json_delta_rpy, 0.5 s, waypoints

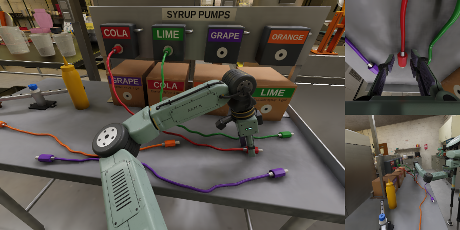R 676 -139 29, 6 -37 -93, 98 18 0, 40. Camera 241 22 429, 79 20 -57, 25 -97 0

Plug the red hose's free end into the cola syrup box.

{"arm": {"position": {"x": -0.2, "y": -0.2, "z": -2.0}, "rotation": {"roll": -0.1, "pitch": 0.0, "yaw": -0.5}, "grip": 0.00}}
